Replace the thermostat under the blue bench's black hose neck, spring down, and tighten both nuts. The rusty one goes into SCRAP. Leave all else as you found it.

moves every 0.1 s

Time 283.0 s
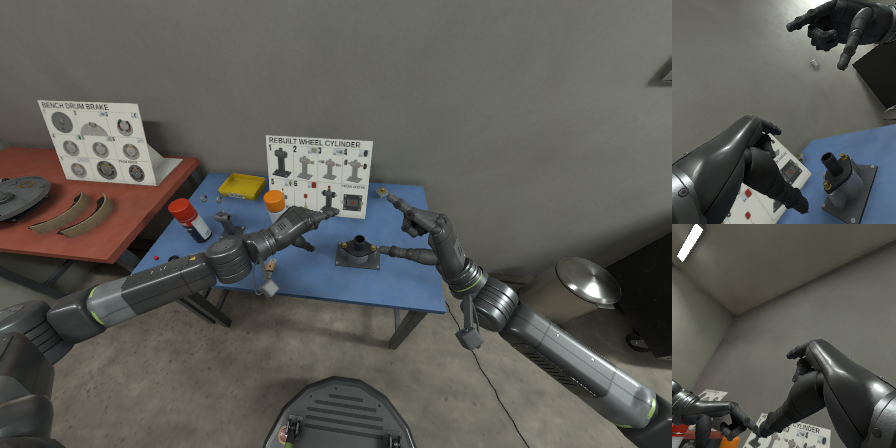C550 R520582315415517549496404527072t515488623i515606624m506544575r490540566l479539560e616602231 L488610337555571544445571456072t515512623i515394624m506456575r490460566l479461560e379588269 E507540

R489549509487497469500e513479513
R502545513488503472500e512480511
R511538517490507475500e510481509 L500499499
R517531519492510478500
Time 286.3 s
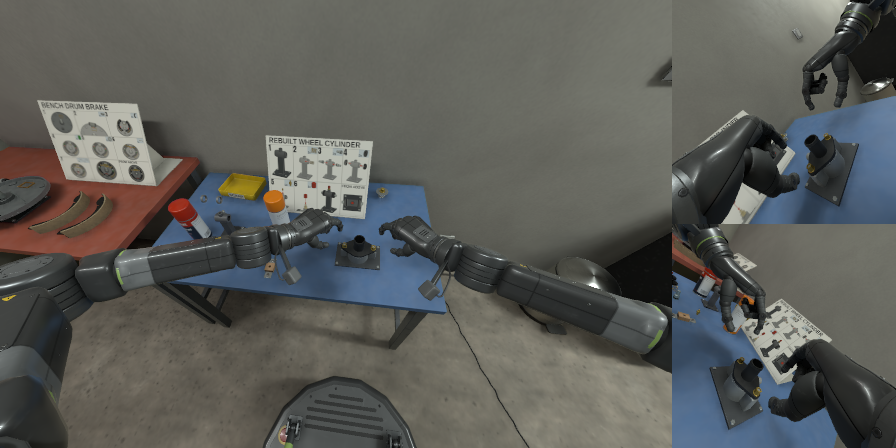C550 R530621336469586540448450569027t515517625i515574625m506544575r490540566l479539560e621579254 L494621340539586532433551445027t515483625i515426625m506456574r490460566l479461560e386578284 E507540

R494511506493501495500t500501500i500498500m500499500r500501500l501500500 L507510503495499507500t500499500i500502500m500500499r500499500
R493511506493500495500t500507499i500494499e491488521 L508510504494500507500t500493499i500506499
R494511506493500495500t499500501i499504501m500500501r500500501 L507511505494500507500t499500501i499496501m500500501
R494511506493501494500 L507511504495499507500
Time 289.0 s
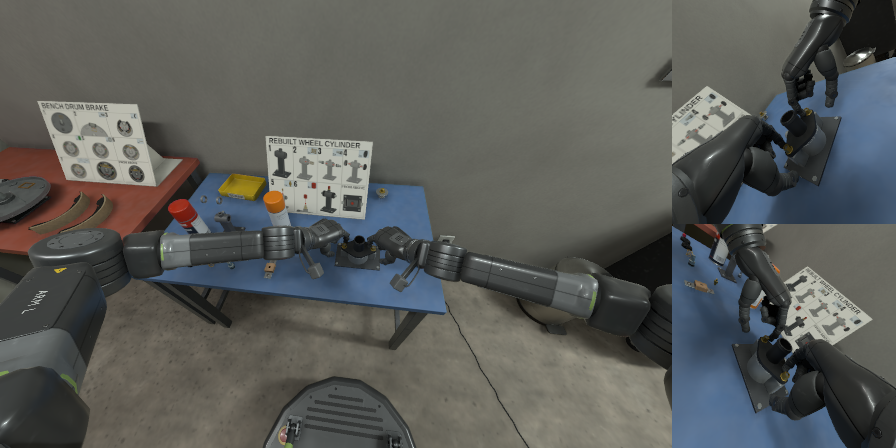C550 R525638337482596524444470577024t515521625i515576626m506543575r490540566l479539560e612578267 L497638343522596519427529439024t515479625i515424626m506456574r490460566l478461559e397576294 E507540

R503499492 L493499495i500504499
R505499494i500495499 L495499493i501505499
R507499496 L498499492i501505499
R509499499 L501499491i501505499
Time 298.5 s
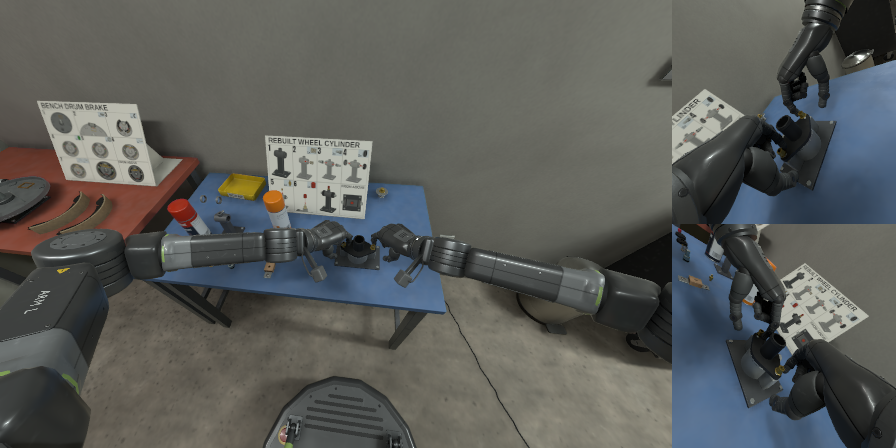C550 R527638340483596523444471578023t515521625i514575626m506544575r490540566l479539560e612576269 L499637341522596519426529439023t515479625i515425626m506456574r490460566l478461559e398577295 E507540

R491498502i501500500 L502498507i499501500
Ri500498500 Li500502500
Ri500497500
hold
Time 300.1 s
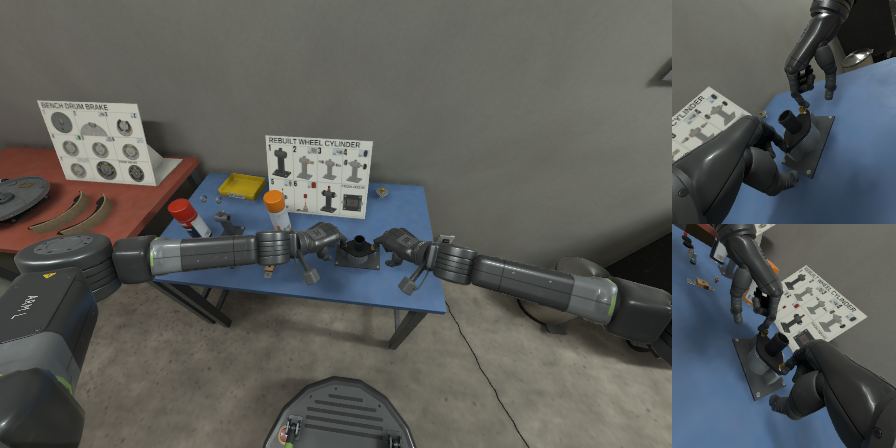C550 R529637336483596524444471577021t515521625i515570625m506543575r490540566l479539560e615576265 L496637339522596519427529439021t515479625i516430625m506456574r490460566l478461559e394576292 E507540

R502498506i500502501 L506498497i500498500
R498499506i500502501 L507498500i499497500
R496499505 L507499503
R494499504i500504500 L505499505i499497501
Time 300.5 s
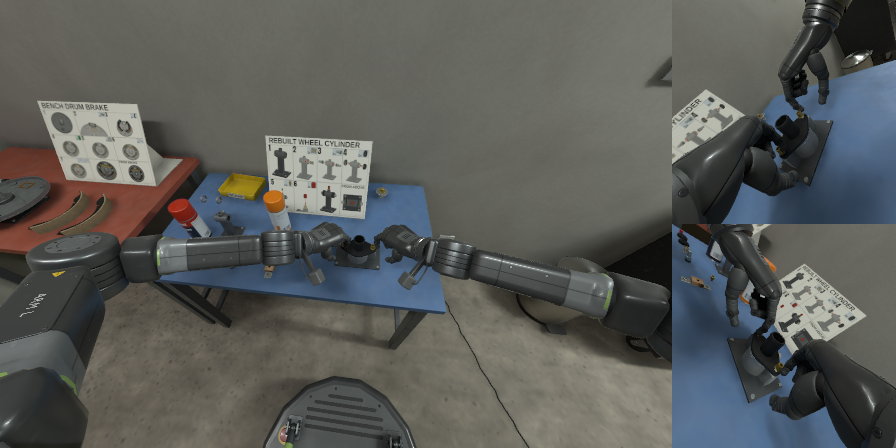C550 R529637338483596524444471578020t515521625i515569625m506543575r490540566l479539560e614575267 L498637339522596519426529439022t515479625i515429625m506456574r490460566l478461559e396577294 E507540

R492499503i500505501 L502499507
R490499501i500505501 L499499507i499498500
R490499497i500503500 L496499507
R492499494 L495499505
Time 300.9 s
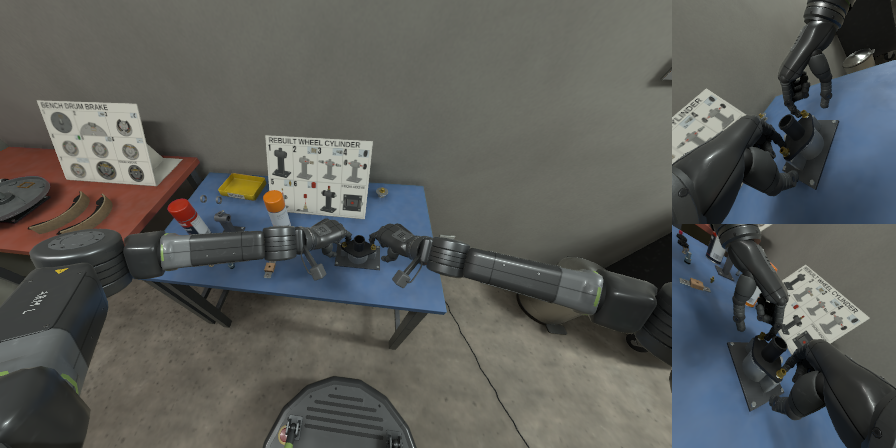C550 R526637339483596523444471578024t515521625i514577626m506544575r490540566l479539560e613576268 L499637342522596519426529439024t515479625i514424626m506456574r490460566l478461559e398576294 E507540

R495498493i501497500 L494499503i500503500
R498499492i501496500 L493499500
R500499492i501495500 L493499498i500505499
R503499492i500494499 L494499495
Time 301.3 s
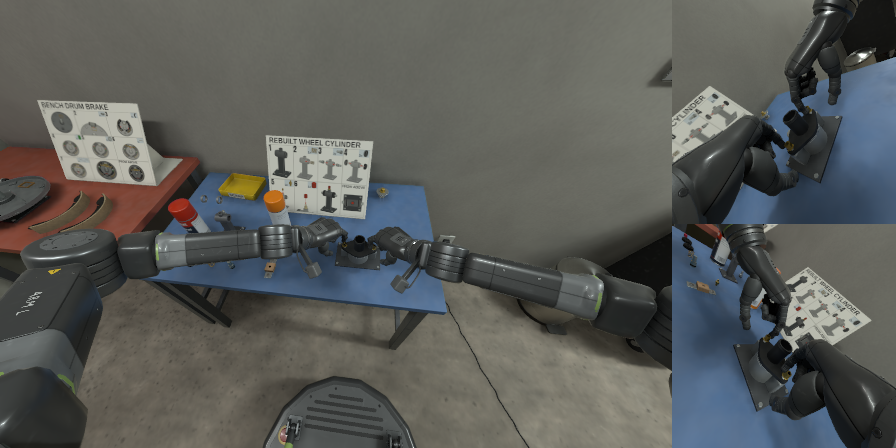C550 R525637336483596523444471577023t515521625i516575626m506544575r490540566l479539560e613577267 L496637343522596519427529439024t515479625i514425625m506456574r490460566l478461559e396576294 E507540

R506499494i500495499e505496496 L495499493i501506499
R508499496 L498499492
R508499499i499498500 L500498492e498498499
R507499501i499500500 L503499492i501501500
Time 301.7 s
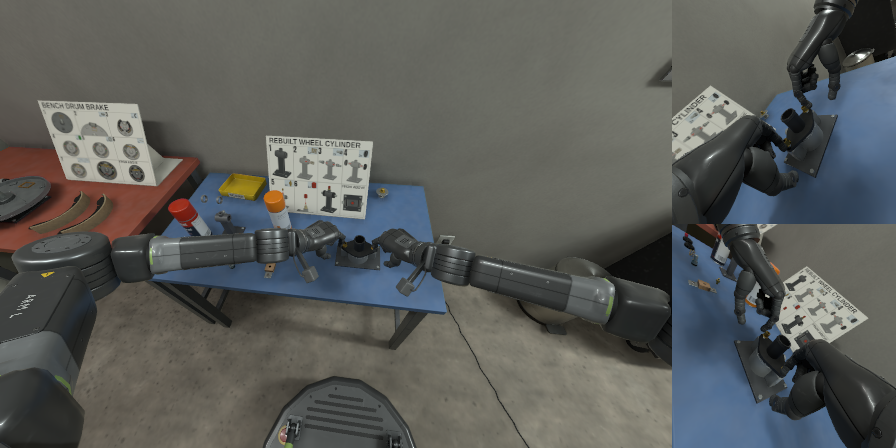C550 R528637335483596523444471577021t515521625i515570625m506543575r490540566l479539560e615576266 L495637340522596519427529439021t515479625i515431625m506456574r490460566l478461559e394576293 E507540

R506499503i499501500 L504499494i501499501
R504499505i500502500 L506499495i500498501
R502499506 L506499498
R499498506 L507499500i499497500
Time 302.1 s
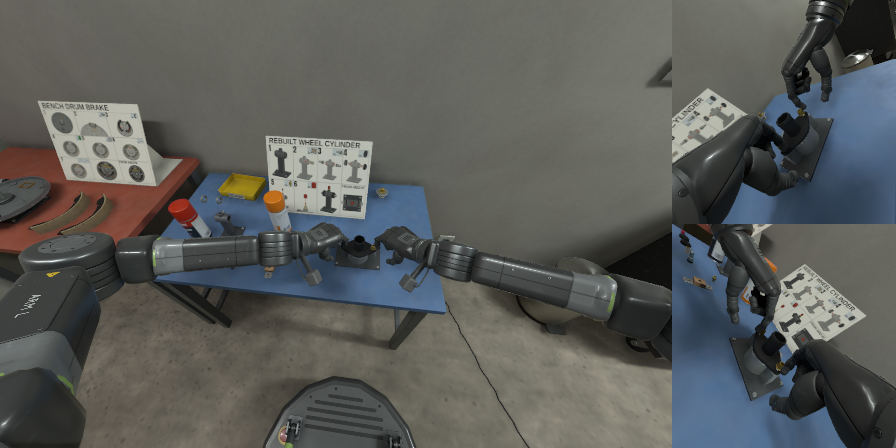C550 R530637337483596523444471578021t515521625i515570625m506544575r490540566l479539560e615575266 L497637339522596519426529439021t515479625i516431625m506456574r490460566l478461559e395576293 E507540

R496498505i500503501 L506499503i499496500
R494499505i499504501 L504498505i499496500
R492499504 L503498507i499496500
R488499504i500505501 L503499511i499495500
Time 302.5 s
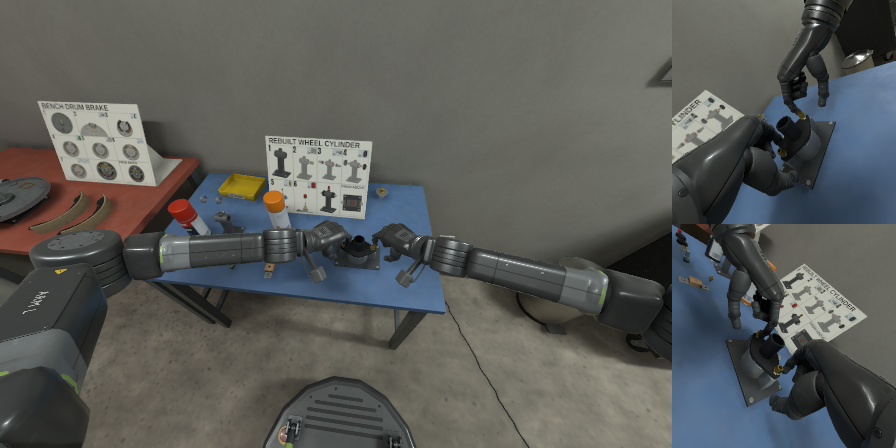C550 R528637340483596524444471578023t515521625i514574626m506544575r490540566l479539560e613575268 L499637341522596519426529439023t515479625i515426625m506456574r490460566l478461559e397577295 E507540

R486499503 L503499512
R490499502i501500500 L502498507i499500500
Ri500498499 L501498502i500502500
hold
Ri500498500
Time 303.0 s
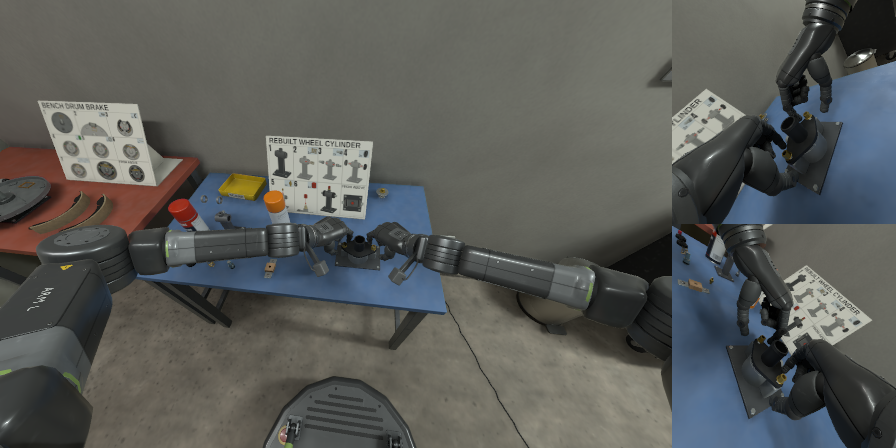C550 R525637341483596523444471577022t515521625i515573625m506544575r490540566l479539560e611576270 L500637344522596519426529439023t515479625i515427625m506456574r490460566l478461559e399576296 E507540

Ri500499500
hold
Rt500504500i500497500 L500499499499500500500t500496499i500502500
R499498500497501498500t500506500i500495500 L502499500498501502500t500493499i500504500
R498498502494501496500t500507500i500495500 L503498501496503505500i500504500
R497497503492502495500t500506500i500494500 L503497503494504508500i500504500
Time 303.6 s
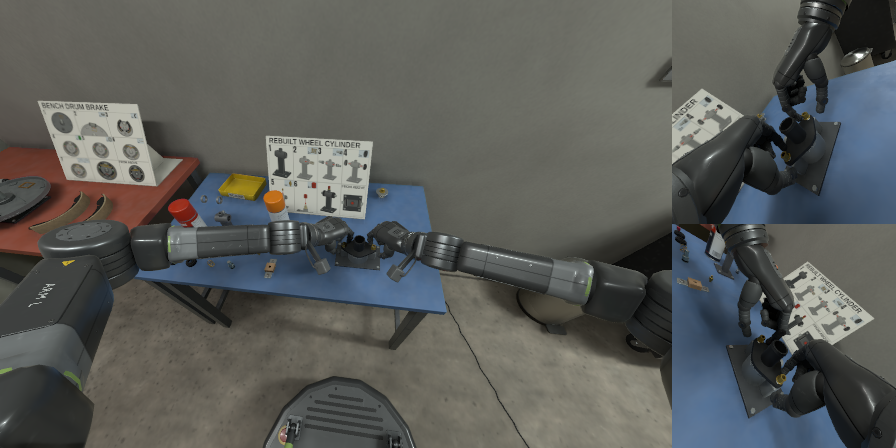C550 R525637341486597520444475579015t515527625i515569626m506543575r490540566l479539560e610574272 L501637344520597516425525439015t515473624i515430625m506456574r490460566l478461559e401573298 E507540

R497497503491502494500t500506500i500494500 L503497503493504510500t500497500i500504500
R497496503490502493500t500505500i500494500e485478520 L504497503493504510500i500504500
R497496503490502493500t500506500i500499500e484478520 L504496502493504510500t500497500i500504500
R497497504491502493500t500506499 L503496503493504509500t500497500i500504500e523472514
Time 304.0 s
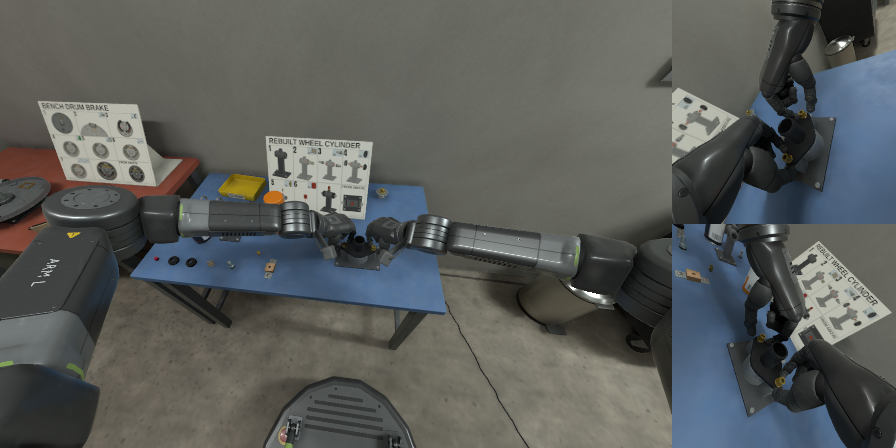C550 R524636342495600507445491583005t515533625i515563626m506544575r490540566l479539560e605566280 L502636345507600505419509442010t515470624i515435625m506456574r490460566l478461559e409561305 E507540

R497498503493501495500t500506499 L503497502494503507500t500497500i500504500e520478511
R498497502496501497500t500505500 L502497501497502504500t500497500i500505500
Rt500502499i500496499 Lt500497500i501505500
Rt501507497i501492498m500500498r500500498l500500498 L500499498500500501500t500497500i501505500
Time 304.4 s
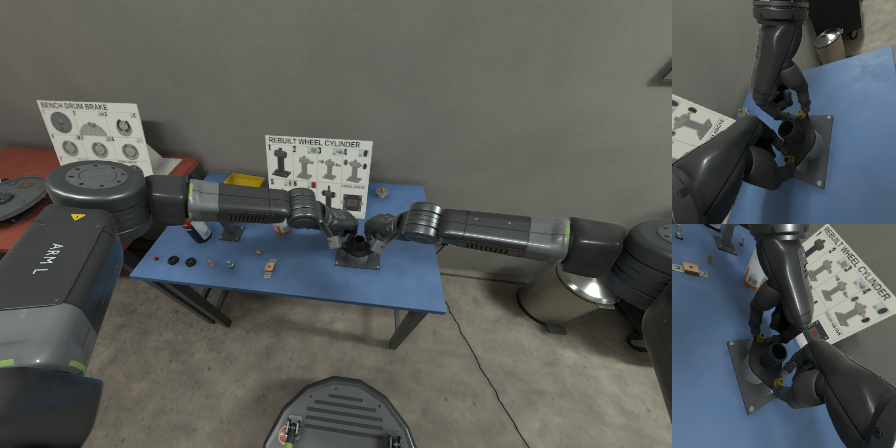C550 R524636342500600500446500584002t515537625i515563626m506544575r490540566l479539560e601563283 L502636345500600500417500444004t515467624i516440625m506456574r490460566l478461559e414555307 E507540

R499498499500500500500t501511496i501489497m500500497r500500497l500500497 Lt500497500i501505500
R499498499i501491497m500500497r500500497 L500498499t500499499i500502499
R499496499t502511496m500500497r500500497l501500497 L499496499t500495498i500506498m500500499r500499499
R499493499m500500497r500500497 L499493499t501490497i501509496m500500497r500500497l501500497
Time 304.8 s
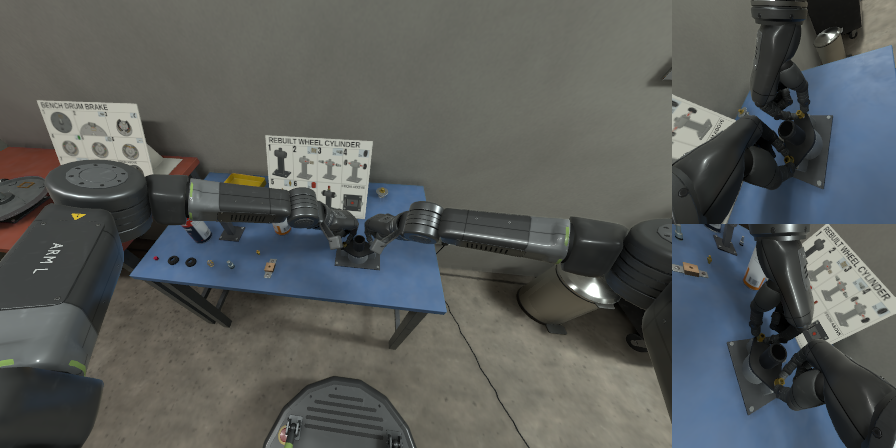C550 R523635342500600500446500584000t514538624i516559625m507544571r490540563l479539557e601562283 L502635345500600500417500444002t515466624i516442625m506456574r490460566l478461559e414555308 E507540

R500490499m500500497r500500497l500500498 L499491499t501490497i502510496
R500491499t502510497m500500497r500500497l500500498 L500491499t501490497i502510496m500500497r500500497
R500494499 L500493499m500500497r500500497l501499497
Ri501490497m500500497r500501497l500501498 Lm500500497r500500497
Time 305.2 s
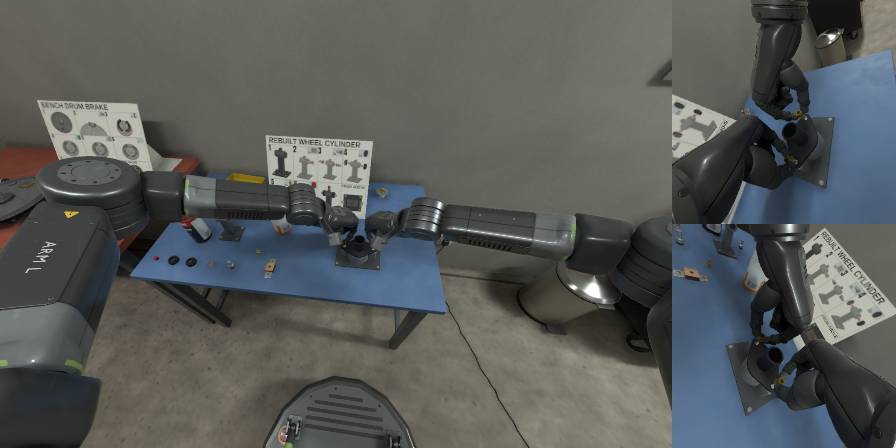C550 R523632342500600500446500584000t515538624i516560625m507544567r491540559l479539554e602561283 L502632345500600500417500444000t515465624i516443625m506456570r490460562l479461556e414553307 E507540

R500498500 Li501509497m500500497r500500497l500499498
Rm500500497l500501498 Lm500500497r500499497l500500498
Rm500500497r499501499
Lm500500497r500499498l500499498
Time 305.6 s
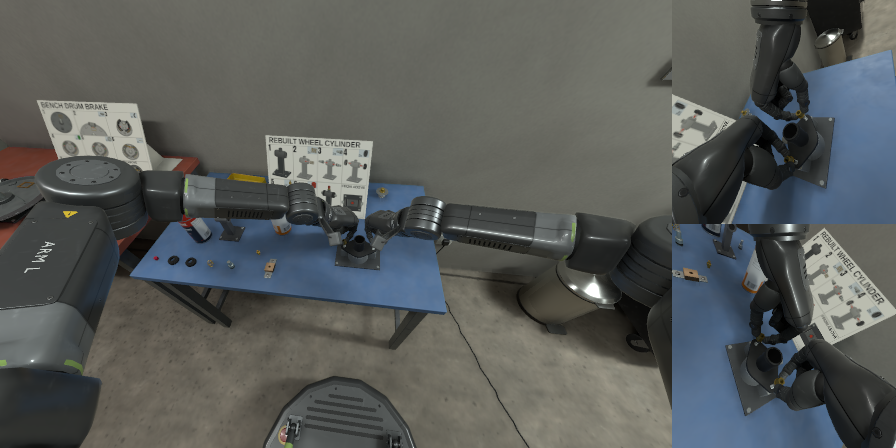C550 R523632343500600500446500584000t515538624i516560625m507544564r490541557l479541552e602561283 L502632345500600500417500444000t515465624i516443625m507456567r490459558l479460553e413553307 E507540

R502499498 L498499498
R505499496m500501499r500502499l500501499 L494499497500499500500m500500497r500499498
R512499492500499500500 L487499496500498500500
R519499488500498500500 L480499494500496500500
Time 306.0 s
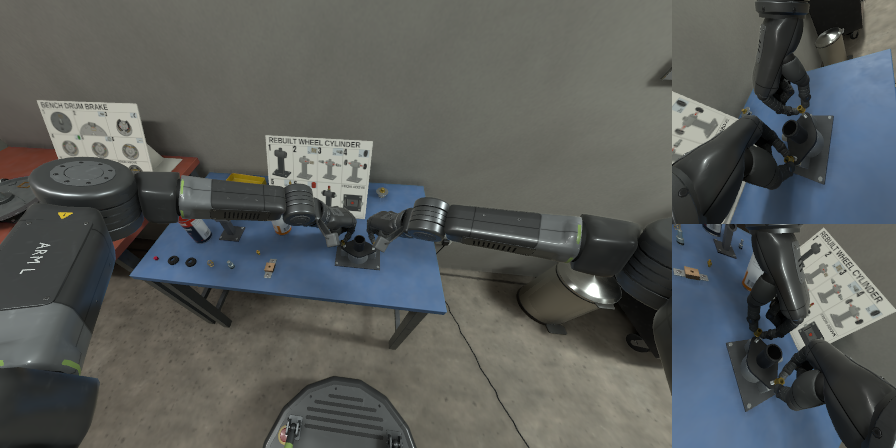C550 R526632341500600500446500584000t515538624i516560625m507545562r490543556l478541551e604561281 L500632344500600500418500443000t515465624i516443625m507456563r490458556l479459551e411553306 E507540

R523501486500498500500 L475501492500495500500m500499499r499498499l500499500
R522506486500498500500e516498485 L474506492500494500500
R520514488500498500500e512501488 L477514493500494500500
R516521490500497500500 L482521494500494500500
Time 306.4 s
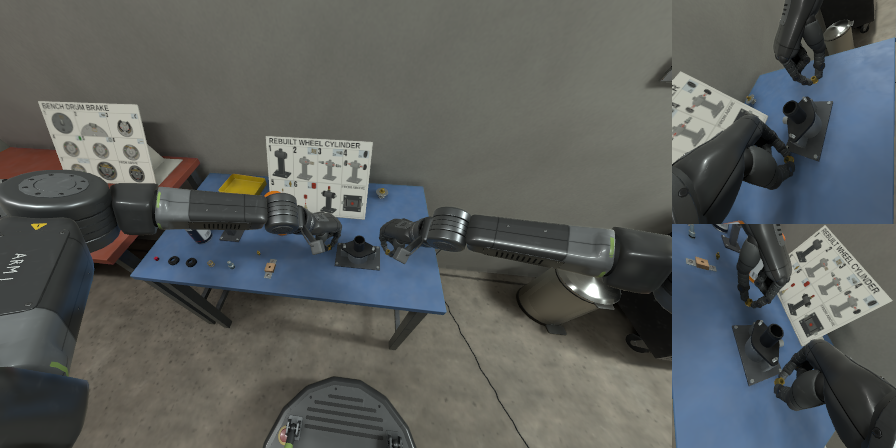C550 R534635337500600500443500582000t515538624i516560625m507545562r490543556l478542551e611561276 L490635342500600500422500437001t515465624i516443625m507455562r490457556l478458551e403556303 E507540

R513525492 L486525495500494500500
R509524494500498500500 L490524497500495500500e497516496
R506521496 L494521498500496500500e500513498
R503517497 L497518498
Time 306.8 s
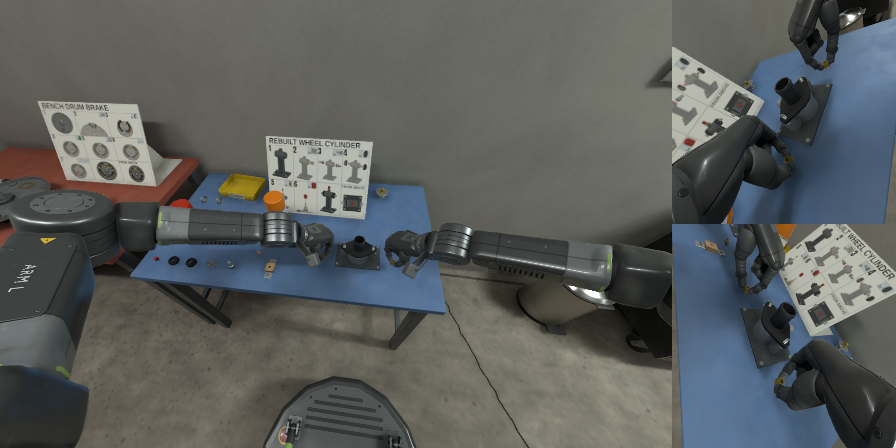C550 R538645334500600500441500581000t515538624i516560625m507545562r490543556l478542551e612565273 L486645341500600500427500432001t515465624i516443625m507455562r490457556l478458551e401562301 E507540

R501513498 L498513499
R500508499 L499508499
R500504500 L500504499
R500501500
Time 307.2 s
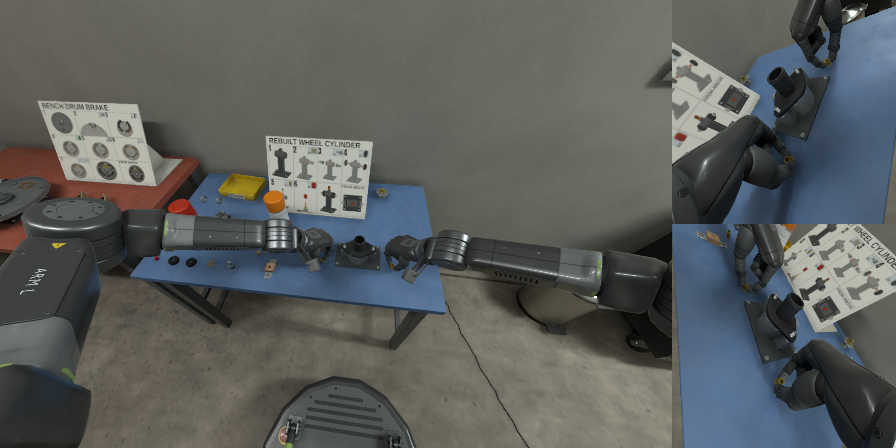C550 R539649334500600500441500581000t515538624i516560625m507545562r490543556l478542551e612567273 L485649341500600500427500431001t515465624i516443625m507455562r490457556l478458551e401565300 E507540

hold
hold
Rt501505499i501495499 L500499499t501495499i501504499
Rt501500500i500499500 Lt500499500i500500501
Rt500499500i500501500 Lt500501500i500499500
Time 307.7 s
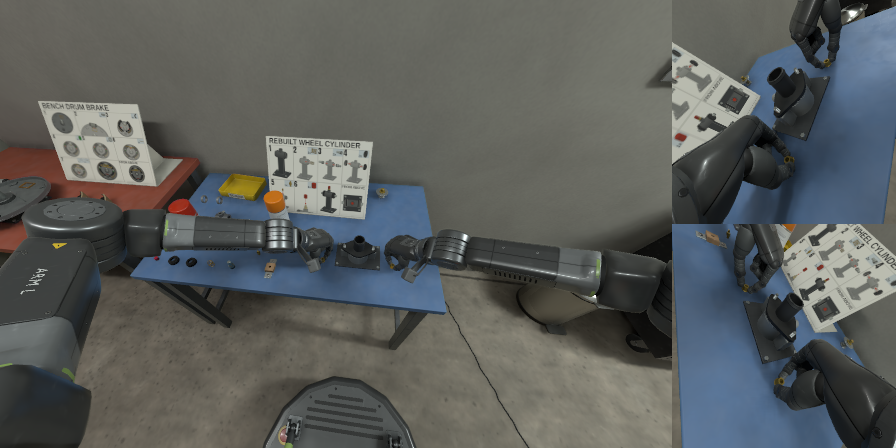C550 R539649334500600500441500581000t515538624i516560625m507545562r490543556l478542551e611567273 L485649341500600500427500431002t515466624i516443625m507455562r490457556l478458551e401565300 E507540

Rt500498500i500502500 L500499500t500501500i500498500
R500498499t500498500i500502500 L500497500t500502499i499497499
R501494499t500497500i500503500 L500494500t500502500i499497500
R501487499t500487500i499510500m500499504r500498504l500499503 L500488499500499500500t500508500i499490500m500501504r500502504l501502502
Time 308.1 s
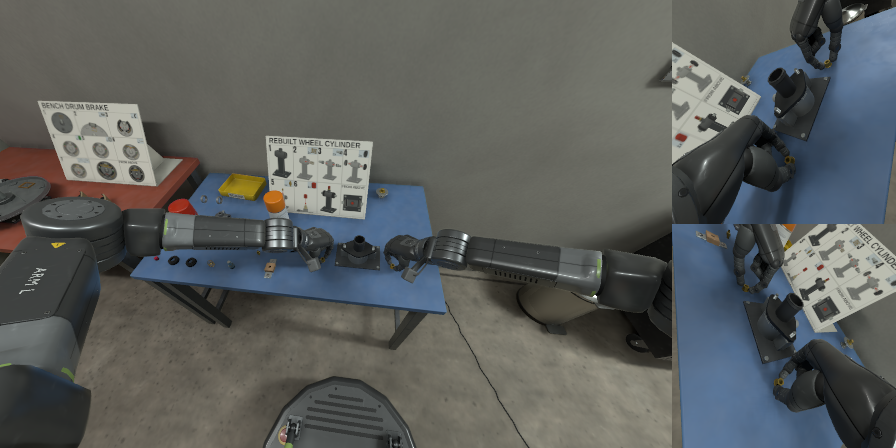C550 R539649334500600500441500581003t515536624i516562625m507545562r490543556l478542551e612567273 L485649341500600500427500431005t515468624i516441625m507455562r490457556l478458551e401565300 E507540

R501482499500502501500t500483500i499515500r500499503 L500483499500498499500t500514501i499485501r500501503l500501503
R501482498501507503500i500511500m500498508r500498507l501498506 L501482499500495496500t500518500i500482500m500501508r500502506l500502505
R502484497501512505500i500504500m499499507r500500504l501499503 L502483499499491493500t500515500i500484500r500500504l500501504
R503487496502516508500m499500506r500500504 L504485498498488490500m499500506r500500504
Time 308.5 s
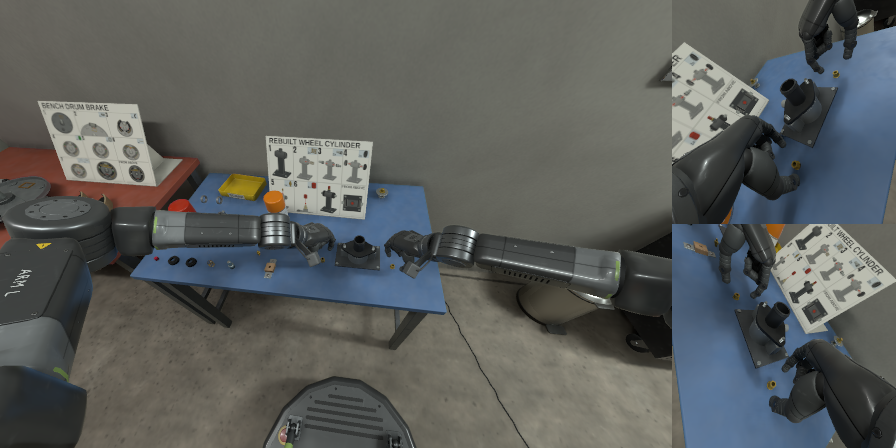C550 R539642334496600501448497585026t515519624i515576625m507543570r490541562l479539556e614566270 L486642341505600499432503426033t515486624i515421625m507456570r490459562l478460556e398564299 E507540

R504489496502517509500r500500502l500500502 L504486499498486489500r500500502l501500502
R505489496502518509500m500501502r500500502 L504487499498485488500t500502500m500500502r500500502
R504489496502518509500 L503486499499484488500m500500501r500500502l500500502e492511491
R504489496502519509500m500500501r500499501l500500502 L504486499499484488500e493511492
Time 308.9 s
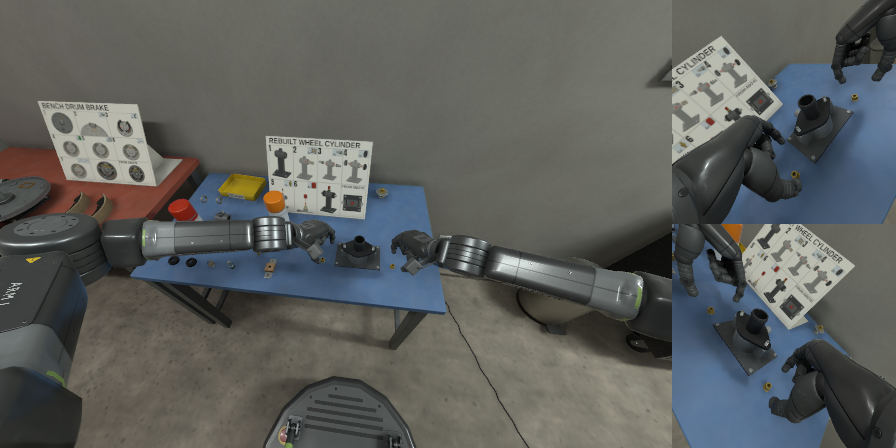C550 R540638333486599505468490594027t515518624i515576625m506544574r490541564l478539558e618571263 L488637341519598499447509416039t515490624i515416625m506456573r490459564l479461558e394568295 E507540

R504490495502519509500r500499501 L504486498498485489500r500501501l500500501
R504489495502519509500r500499501l501500501e504508490 L504487498498485488500r500501501
R504489495502518509500e503507491 L504486499498484488500
R504489496502518509500 L505488498498484488500
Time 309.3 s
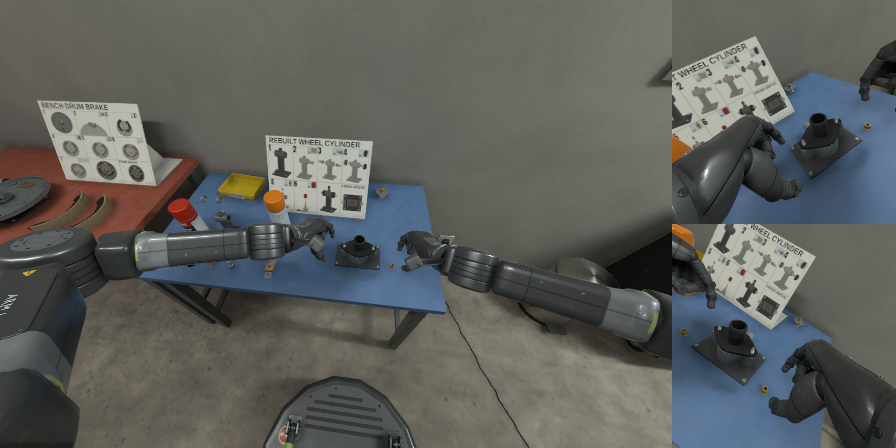C550 R542633331475596514498485599027t515518624i515576625m506543574r490540566l479539559e620575258 L490631340536593503471514405040t515491624i515416625m506456574r490460566l478461559e392573292 E507540

R504491495501519509500 L505489498498484488500
R504491495501519509500 L506491498499485488500
R504492495502518509500 L507491498499485488500
R505493494502518508500 L508493497498484488500
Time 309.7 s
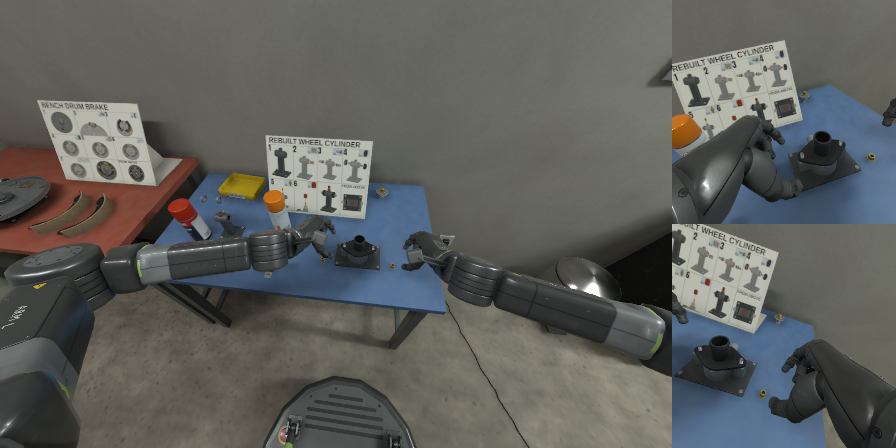C550 R543630330467592523526485595027t515518624i515576625m506543574r490540566l479539559e621579255 L493627340550586510495514401040t515491624i515416625m506456574r490460566l478461559e392580289 E507540

R505495494502518508500 L509495497498484488500
R505496493502519509500 L510497497498485488500
R505497493502519509500e497509497 L510498497498485488500e512519498
R506497493502519509500 L510497497499484488500
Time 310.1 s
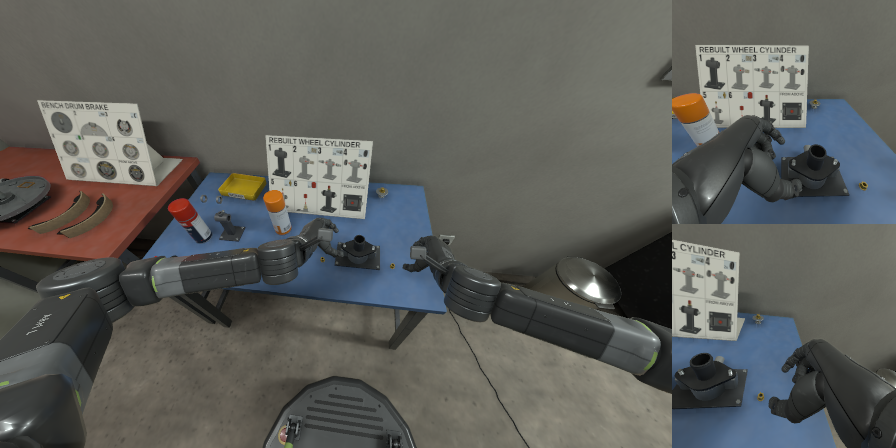C550 R546628328464587535551487585027t515518624i515576625m506543574r490540566l479539559e620584253 L497626340560577519519510402040t515491624i515416625m506456574r490460566l478461559e396588288 E507540

R505497493502518509500 L510497497499484489500
R505497493502518509500 L510498497498485489500
R505497492501518509500 L510497497498486489500
R505497493501519508500 L508498497499489491500
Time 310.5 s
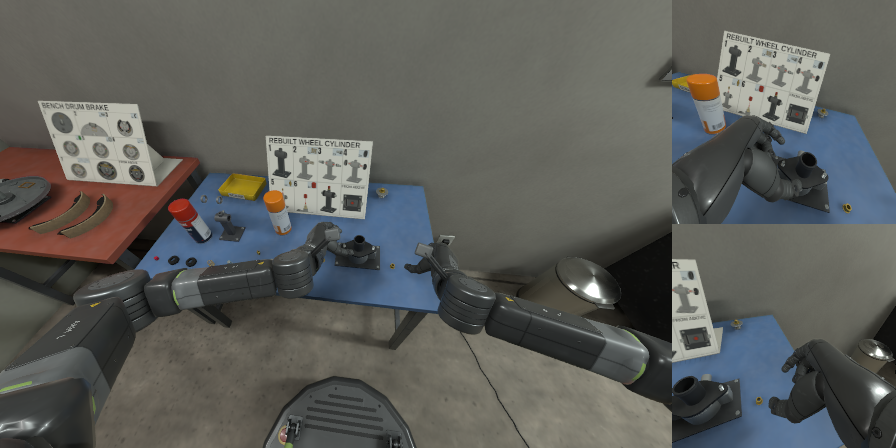C550 R548627326464582545570492571027t515518624i515576625m506543574r490540566l479539559e618589252 L501625339566569530538504407040t515491624i515416625m506456574r490460566l478461559e403597286 E507540

R505498493501518508500 L505498498499492494500
R503498495502514506500e494508502 L502499499500496497500
R502498496501509504500
R501498498501505502500
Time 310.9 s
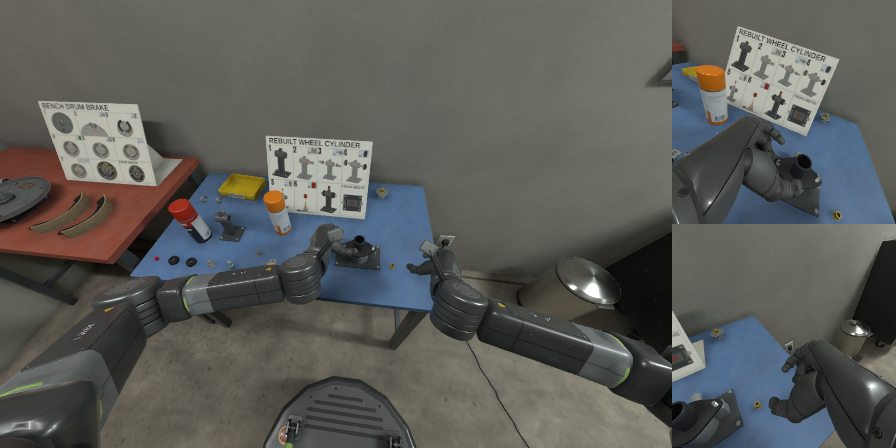C550 R550627324467577554585499553027t515518624i515576625m506543574r490540566l479539559e615592252 L503624339568564536547500412040t515491624i515416625m506456574r490460566l478461559e405600286 E507540

L499499499500500500500
hold
hold
L503502501t500495500i500505500
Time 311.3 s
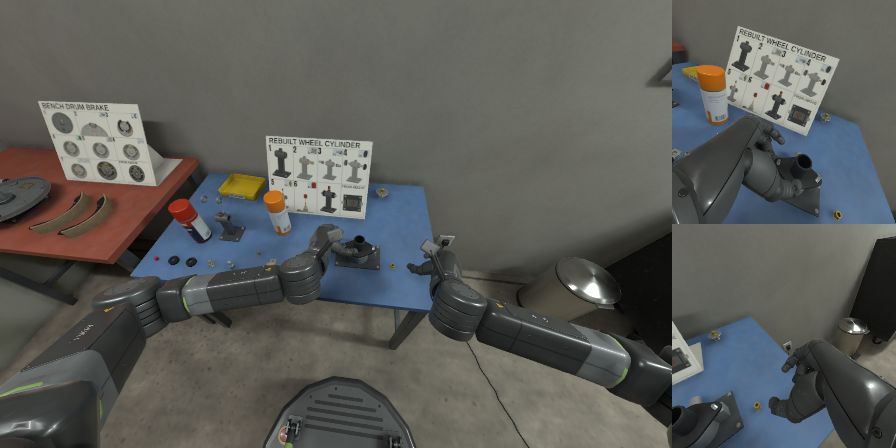C550 R550627324467577555586500551027t515518624i515576625m506543574r490540566l479539559e615593252 L503624339568564536547500412040t515490624i515416625m506456574r490460566l478461559e405600285 E507540

L506505503
L510509505i500505500e511503505
L513511506t500496500i500505500e513503505
L514512507i500505500
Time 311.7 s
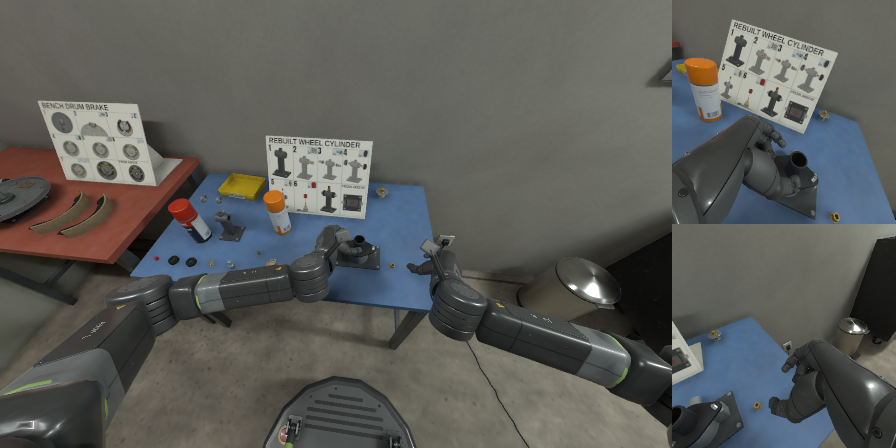C550 R550627324467577555586500551027t515518624i515576625m506543574r490540566l479539559e615593252 L508628342568564536547500412030t515485624i515423625m506456574r490460566l478461559e409601287 E507540

L513512506t500496500i500505500
L510510505t500496500i500505500
L507506503t500496500i500505500
L503502501t500496500i500505500
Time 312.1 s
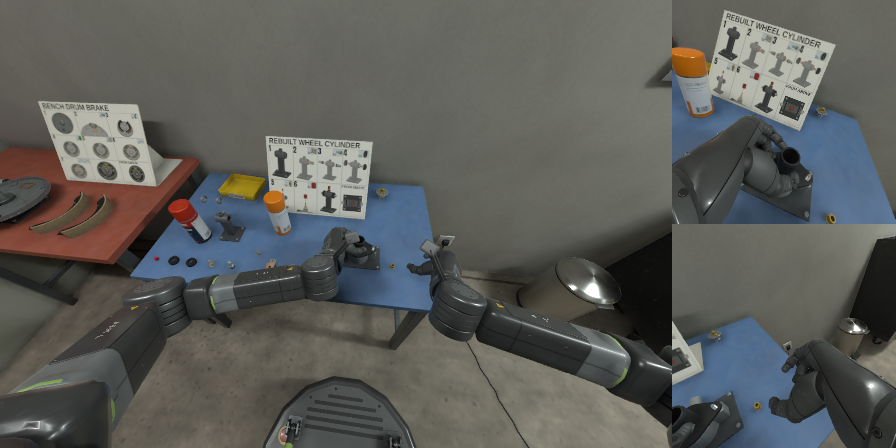C550 R550627324467577555586500551027t515518624i515576625m506543574r490540566l479539559e615593252 L511632344568564536547500412023t515480624i515429625m506456574r490460566l478461559e414603287 E507540

Lt500496500i500505500
Lt500496500i500505500
Lt500496500i500505500
Lt500496500i499500500
Lt500495499i500506498
L500496500t501485496i502517495m500500498r500500498l501500498
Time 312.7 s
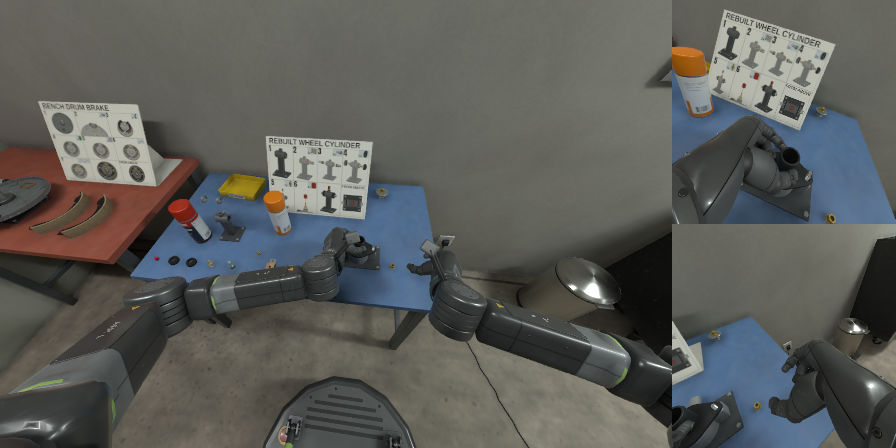C550 R550627324467577555586500551027t515518624i515576625m506543574r490540566l479539559e615593252 L511632344568564536547500412017t515476625i515432626m506456574r490460566l478461559e414604287 E507540

R498499500 L500493500t502475492i504526490m500500497r500500497
R493499502 L500486499t503473491i505527490m500500497r500500497l501500497
R486500505 L498480499t503472491i505528490m500500497r500500497
R473502510 L493473499m500500497r500500497l501500498e493488507
